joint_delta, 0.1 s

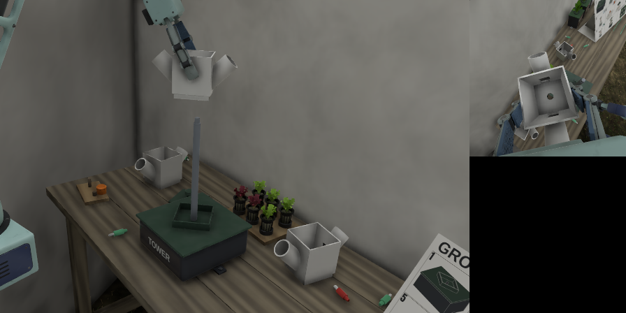R joints 36 19 55 87 -44 77 83, 563 -59 439, 25 -40 -88, -85 -53 0, 89. Torso joints 332. Base. Camera -216 -713 653, 76 51 -40, 58 -81 7

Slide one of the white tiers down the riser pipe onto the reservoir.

R533472504529521478483492 B500500500
